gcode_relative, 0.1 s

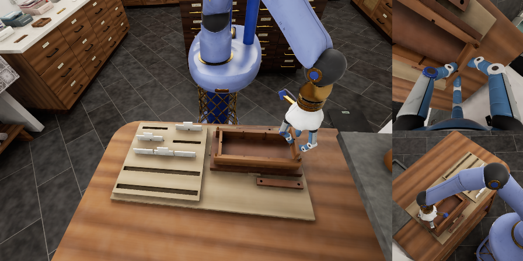R 502 271 106, 1 6 -100, -1 100 6, 27, tips 0 -9 146, 25 13 147, -24 13 147. Base. Camera 884 56 610, -62 -14 -77, -13 99 -8

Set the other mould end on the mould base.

G91 G1 X0.1 Y-0.2 Z-2.1 A0.0 B0.0 C0.0 S12.1
